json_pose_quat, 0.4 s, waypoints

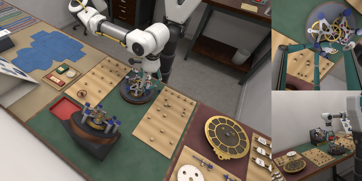R 368 25 958, -1 1 -100, -100 1 1, 26, tips 0 -20 199, 17 10 200, -17 10 199. Camera 827 175 1547, -56 -25 -79, -50 86 8
{"arm": {"position": [0.368, 0.025, 0.958], "rotation": [0.000, -0.703, 0.711, 0.007], "gripper": 0.026, "thumb": [0.000, -0.020, 0.199], "index": [0.017, 0.010, 0.200], "middle": [-0.017, 0.010, 0.199]}}

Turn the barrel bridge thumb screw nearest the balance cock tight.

{"arm": {"rotation": [0.000, -0.731, 0.682, 0.008], "gripper": 0.027, "middle": [-0.017, 0.009, 0.199]}}
